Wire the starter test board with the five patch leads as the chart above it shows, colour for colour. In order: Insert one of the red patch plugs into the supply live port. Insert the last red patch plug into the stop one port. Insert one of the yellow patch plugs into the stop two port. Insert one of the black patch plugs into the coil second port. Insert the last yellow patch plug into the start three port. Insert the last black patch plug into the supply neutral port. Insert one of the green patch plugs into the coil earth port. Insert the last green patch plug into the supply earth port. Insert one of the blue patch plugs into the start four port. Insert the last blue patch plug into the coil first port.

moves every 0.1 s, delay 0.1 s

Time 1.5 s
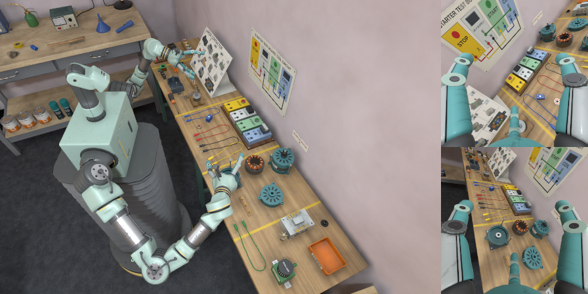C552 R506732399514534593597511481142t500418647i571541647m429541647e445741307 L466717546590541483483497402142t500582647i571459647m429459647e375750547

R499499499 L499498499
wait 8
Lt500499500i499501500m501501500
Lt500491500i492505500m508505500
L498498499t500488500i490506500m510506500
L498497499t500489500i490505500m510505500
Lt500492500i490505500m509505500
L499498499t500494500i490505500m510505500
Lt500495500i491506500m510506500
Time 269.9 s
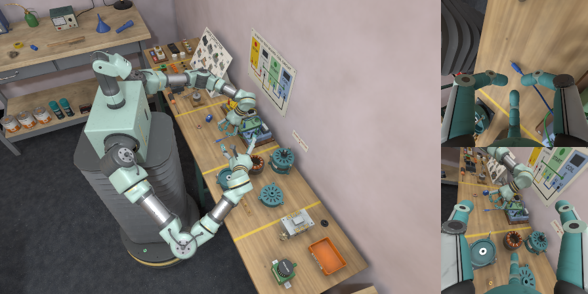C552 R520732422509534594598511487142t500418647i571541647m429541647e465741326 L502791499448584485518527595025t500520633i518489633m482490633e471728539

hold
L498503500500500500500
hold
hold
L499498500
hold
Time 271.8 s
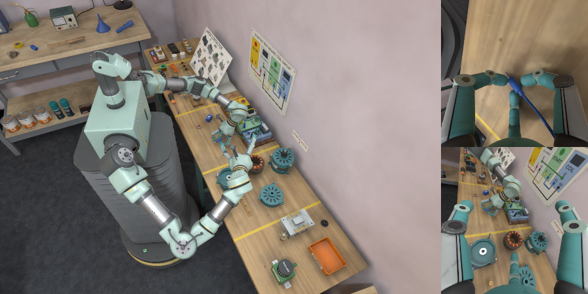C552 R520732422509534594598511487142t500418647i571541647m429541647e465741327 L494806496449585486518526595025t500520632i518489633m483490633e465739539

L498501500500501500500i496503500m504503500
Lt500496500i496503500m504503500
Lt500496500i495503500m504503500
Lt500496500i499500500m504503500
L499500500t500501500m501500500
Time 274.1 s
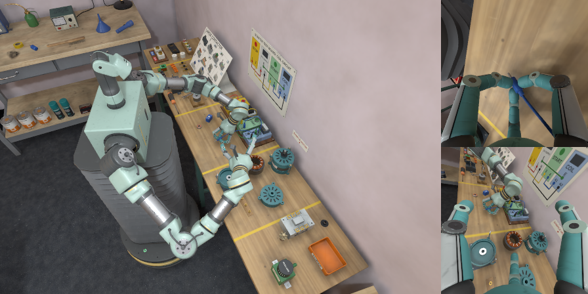C552 R520732422509534594598511487142t500418647i571541647m429541647e465741327 L495802496449585487518526595011t500515632i511494631m489493632e466737540

L499498500i499500499
hold
L499497500t500498499m502502499
L501488501t500497498i497501498m503503498
L502478501
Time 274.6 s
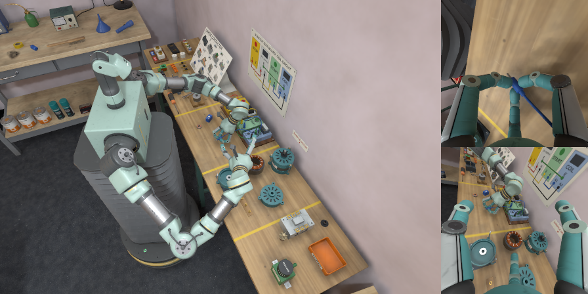C552 R520732422509534594598511487142t500418647i571541647m429541647e465741326 L495802496449585487519526595012t500516632i511494631m488493632e466737540

L504472501t500496498m504504497
L503474501i498501499
L502482501t500495498i497502499m505504497
Lt500495497i496502498m506505496
Li497502498
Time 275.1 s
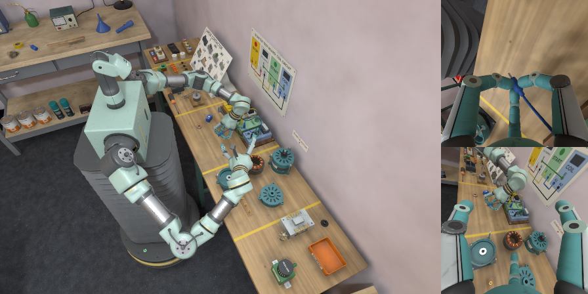C552 R520732422509534594598511487142t500418647i571541647m429541647e465741326 L497793496449585487518526595010t500515632i509495630m488493632e467732542

Lt500495497
Li498502499
hold
hold
hold
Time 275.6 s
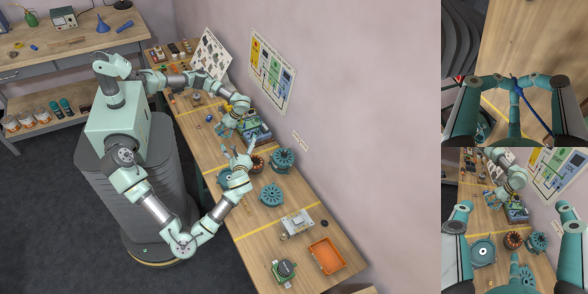C552 R520732422509534594598511487142t500418647i571541647m429541647e465741326 L497792497449585487518526595009t500514632i508496630m489493632e467731542

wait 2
L499496500t500492495i495503496m509508492
L499494500t500491494i493504495m511509490
L499494500
Lt500491494m511510490
hold
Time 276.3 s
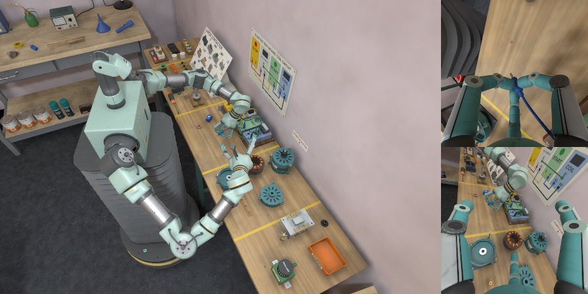C552 R520732422509534594598511487142t500418647i571541647m429541647e465741326 L497791497449585487519526595008t500514631i508496629m489494632e468731542

hold
L501493501498502496500
L505487501496505493500
L510478502494509487500
L514472502492512483500e495490512
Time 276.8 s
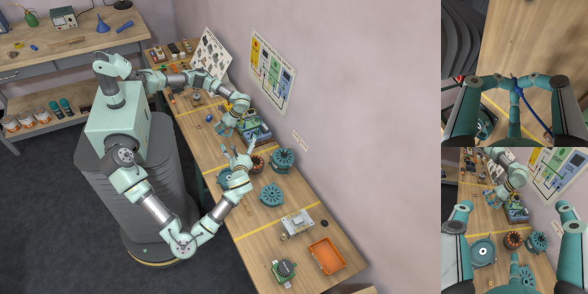C552 R520732422509534594598511487142t500418647i571541647m429541647e465741326 L498790497452587486521527594008t500514631i508496629m489494632e467730543

L518465503491515478500
L521462503490518475500
L526465504491520473500
L530472504492521473500t500490493i493505495m512511489
L535482505494522472500t500491494m511510490
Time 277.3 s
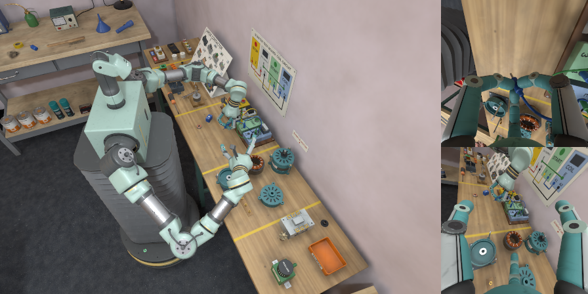C552 R520732422509534594598511487142t500418647i571541647m429541647e465741326 L507776498477596483550527582008t500514631i508496629m489494632e463724550

L540490505495522472500
L543498505497522471500
L545504506499521471500
L544510506501520471500t500490493m512511489
L541516506502518473500t500489492i491506493m514512487
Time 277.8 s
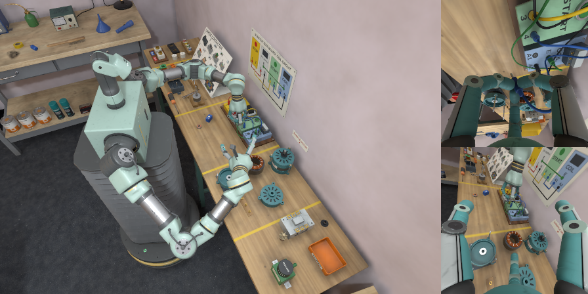C552 R520732422509534594598511487142t500418647i571541647m429541647e465741327 L525773500512597478581504559008t500514631i508496630m489494632e461724553

L529527504502513480500t500487491i489507491m515513485
L516535502501508488500t500487490m516513484
L505535500
L501527500t500488492i491506493m514512487
L499514500t500491494i494504496m511511490
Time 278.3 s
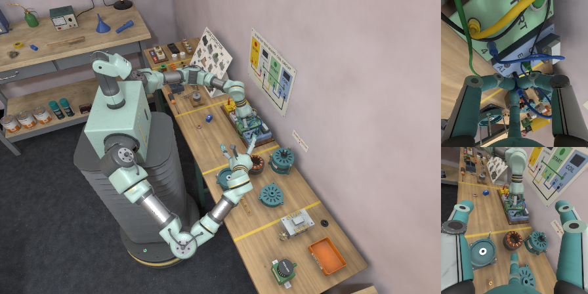C552 R520732422509534594598511487142t500418647i571541647m429541647e465741327 L538784501532591475588480542008t500514631i508496629m489494632e458733552

L498506500
hold
hold
hold
L499500500
L499502500501499500500
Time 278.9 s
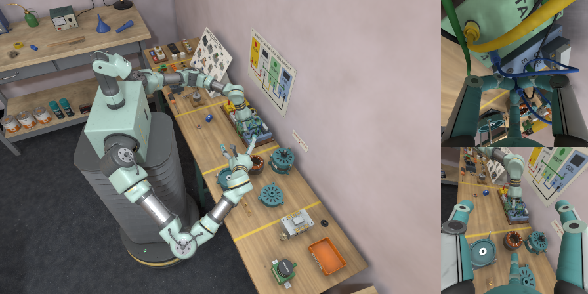C552 R520732422509534594598511487142t500418647i571541647m429541647e465741327 L538788501533591475588480543008t500514631i508496630m489494632e457735551

L499504499
L499504499
L499503499
L499503500
L499503500
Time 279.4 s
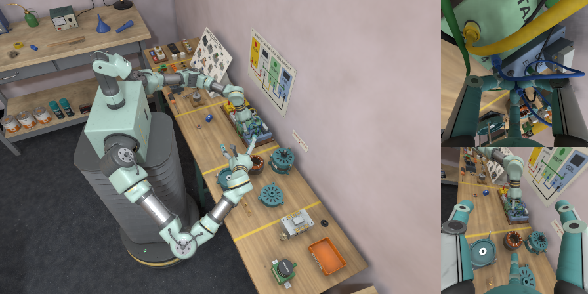C552 R520732422509534594598511487142t500418647i571541647m429541647e465741327 L538790501533591476588480543008t500514631i508496630m489494632e457736550

L499504500
L499503500
L499502501t500490493i495504497m511511489
L499502501t500489492i493504495m513512487
L498502500t500487491i491505494m515512485
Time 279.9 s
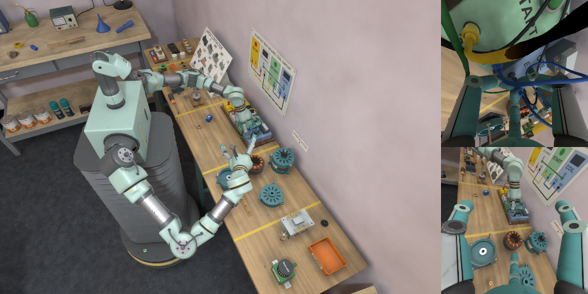C552 R520732422509534594598511487142t500418647i571541647m429541647e465741327 L538791501533591476588479543008t500514631i508497629m488494632e457736550

L497503499t500486490i490506493m517513484
L498503498
L499503499
L500503499m517513483
L500503499t500486491i486507489m519510485
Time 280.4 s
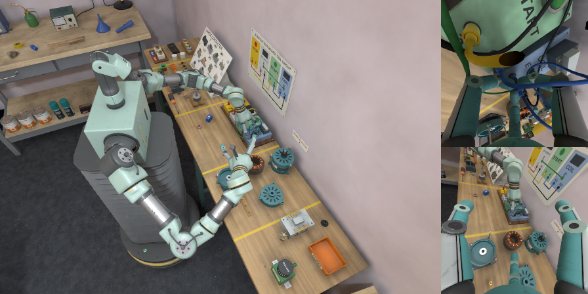C552 R520732422509534594598511487142t500418647i571541647m429541647e465741327 L538792501533591477588479543007t500514631i508496629m488494632e457737550

L499504500
hold
hold
L499502500500500500500
hold
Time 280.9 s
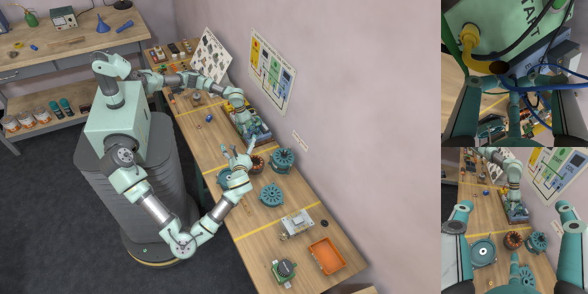C552 R520732422509534594598511487142t500418647i571541647m429541647e465741327 L538793501533591476588479543007t500513632i508496629m489493632e457737550

hold
L499499500
hold
hold
hold
L499499500
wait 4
Lt500491494i492505494m513508490
Lt500500499i502499500m502502497
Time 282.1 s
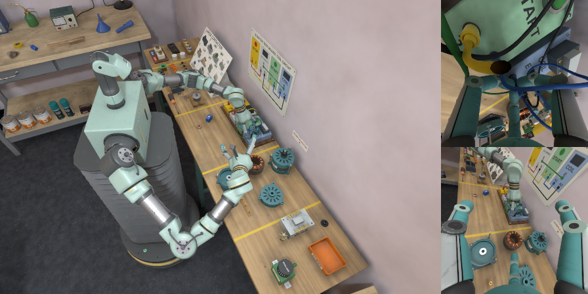C552 R520732422509534594598511487142t500418647i571541647m429541647e465741327 L538793501533591476588479543007t500513632i508496629m489493632e457737550

Lt500506501i509495503m495497500
L499499500t500507501i510494503m493497500
Lt500506501m493497501
Lt500502500i503498501m497499501
hold
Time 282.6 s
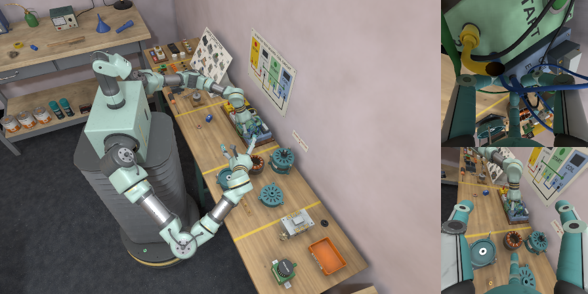C552 R520732422509534594598511487142t500418647i571541647m429541647e465741327 L538793501533591476588479543024t500521633i517491632m482490632e457737550

Lt500499500m501500500
L499498500501500501500
L499498499502500502500
L500495499504500506500
L501492498507500510500
L502488498509500513500
L502487498510500514500
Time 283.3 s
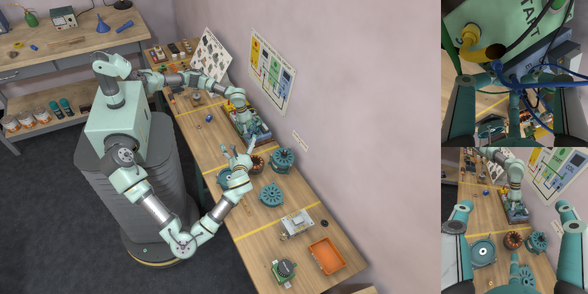C552 R520732422509534594598511487142t500418647i571541647m429541647e465741327 L538792501528594480589483542023t500520633i517490632m483490633e460735548

L501488498509500512500
L501490499507500509500
hold
hold
hold
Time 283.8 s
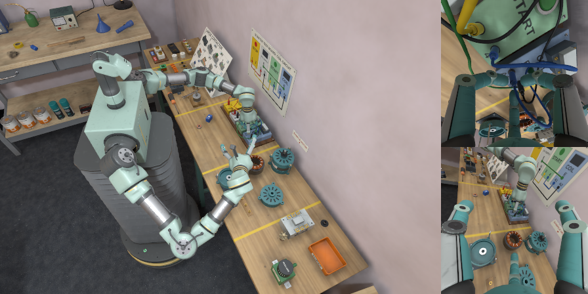C552 R520732422509534594598511487142t500418647i571541647m429541647e465741326 L539788501512599492591493541023t500520633i517490632m483490633e470726541

hold
hold
Lt500495500i496502500m504503500
hold
Lt500495500i496502500m504503500
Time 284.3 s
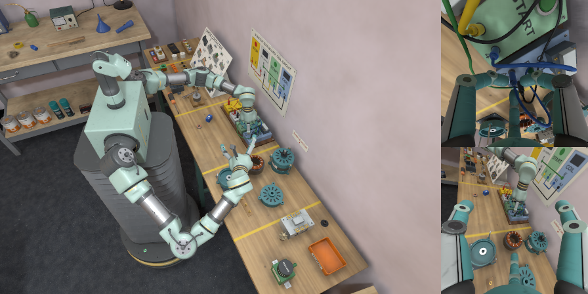C552 R520732422509534594598511487142t500418647i571541647m429541647e465741326 L539788501512599492591493541019t500517633i515491633m485491633e470726541

Lt500496500i496502500m505503500
Lt500496500i496502500
Lt500496500i496502500m505502500
Lt500495500i496503500m505503500
Lt500495500i501500500m501500500
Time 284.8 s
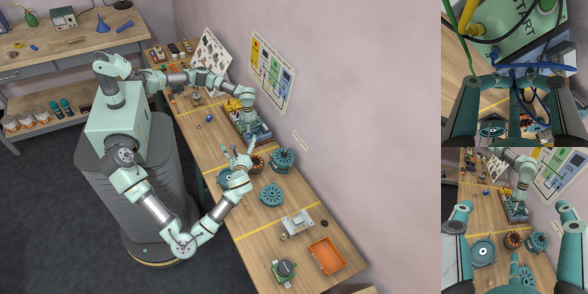C552 R520732422509534594598511487142t500418647i571541647m429541647e465741326 L539788501512599492591493541006t500511633i510494633m491495633e470726541

Lt500497497i495503496m505503495
Lt500496497i493504496m507504495
Lt500496497i492504496m508505495
Lt500495497i493504496m508505495
Lt500494496i492504495
Li491505494m509505493
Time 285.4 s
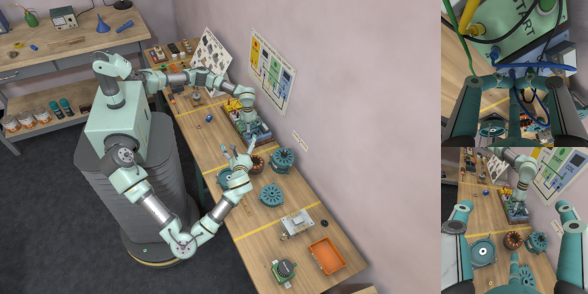C552 R520732422509534594598511487142t500418647i571541647m429541647e465741327 L539788501512599492591493541003t500509633i509495632m492495633e470726541

L499500500t500493496m510506493
L499503500t500493495i490505493m510506492
L499507500500501500500t500492495i489506493m511506492
L498511499t500492494i489506492m512507491
L498515499i488507492
L498518500500500501500t500491494i487507491m513507490
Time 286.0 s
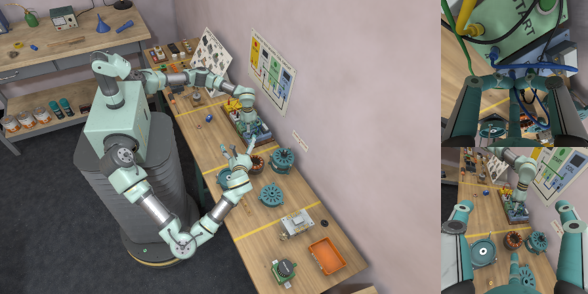C552 R520732422509534594598511487142t500418647i571541647m429541647e465741327 L539789501512599492591492540002t500508632i509495632m492495632e470727541

L499518500m513508490
L499516500t500490494i486508491m514508490
hold
Lt500489494i485508490m515509489
Lt500489493i484509489m516509488
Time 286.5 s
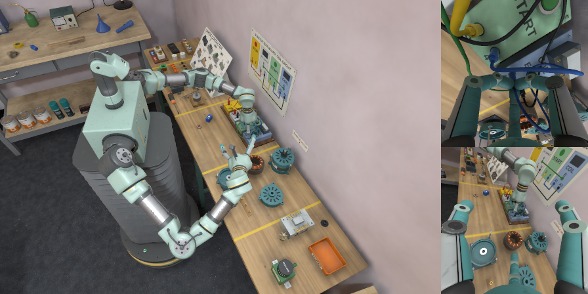C552 R520732422509534594598511487142t500418647i571541647m429541647e465741327 L539790501512599492591492541003t500508631i509495631m492495631e470728540

hold
L498514499
L498511499t500499500i493504498m506504497
L498507499t500515506i511493506m488493506
L498503500t500526509i523486510m476486509
L498499500t500527508i526484511m473484510
L497498500i530482512m482490504
L498494500i514492504m493496501
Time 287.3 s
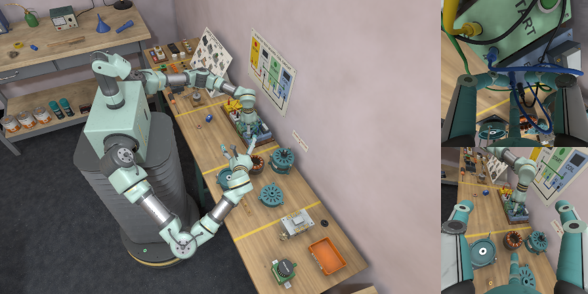C552 R521733422509534594598511487142t500418647i571541647m429541647e465741327 L539791501511599492591494540052t500534640i528484640m470483640e471727540

L498486500i502499500
R497498500 L497477500i497502499
L495466499501500499500i497502499
L490457496501500497500
L479449491502500492500
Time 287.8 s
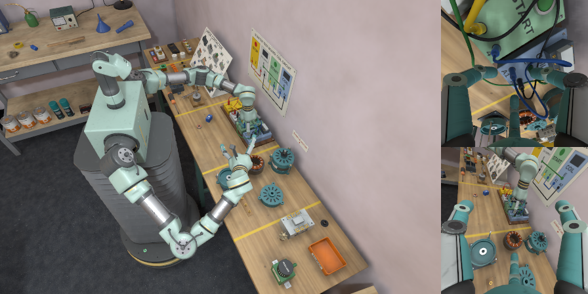C552 R520732422509534594598511487142t500418647i571541647m429541647e465741326 L538785501511599492591493540062t500538640i534480640m466481640e471724542

L466448485503500487500i499500500
L451455480505499484500
L442464476505499483500
L438473473505499484500
L439478473504499485500e497486507
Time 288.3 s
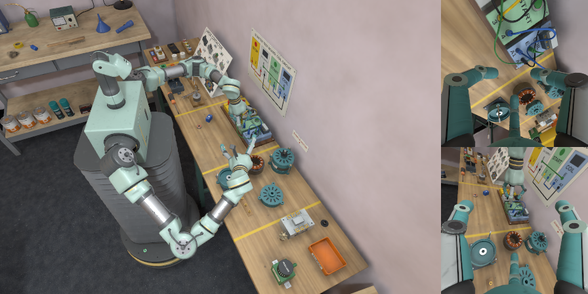C552 R520732422509534594598511487142t500418647i571541647m429541647e465741326 L524765495529596498588474540061t500538640i533481640m466481640e465717552

L446483476503500487500e504479500
L454486480503500489500e509474497
L465490485502500492500e511475493
L475492489501500495500e511475491
hold
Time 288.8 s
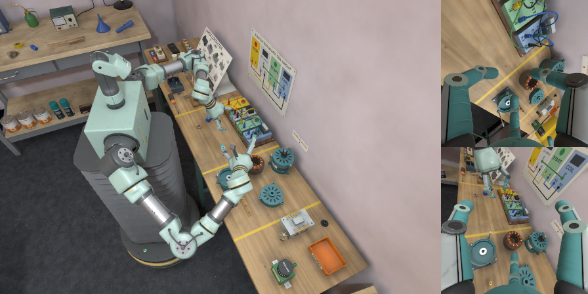C552 R520732422509534594598511487142t500418647i571541647m429541647e465741327 L503758485548588503580455539061t500538640i533481640m466481640e466708553

L494498498500500499500
hold
hold
hold
hold
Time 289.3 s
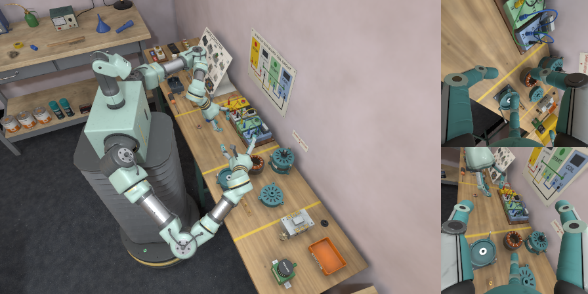C552 R520732422509534594598511487142t500418647i571541647m429541647e465741327 L500757484550587503579453539061t500538640i533481640m466481640e467704552

hold
hold
hold
hold
hold
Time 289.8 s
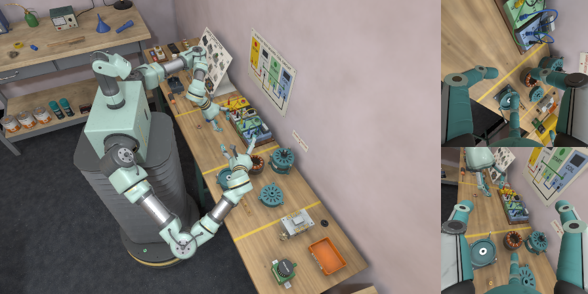C552 R520732422509534594598511487142t500418647i571541647m429541647e465741327 L500757484550587503579453539061t500538640i533481640m466481640e467704552

hold
hold
hold
hold
hold
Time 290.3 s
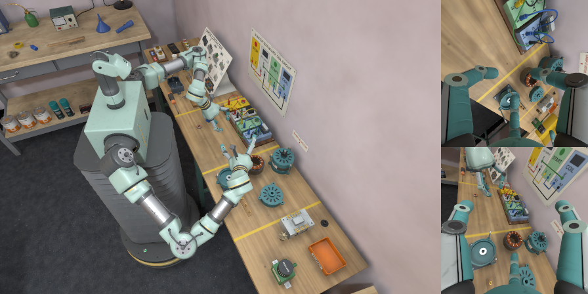C552 R520732422509534594598511487142t500418647i571541647m429541647e465741327 L500757484550587503579453539061t500538640i533481640m466481640e467704552

done
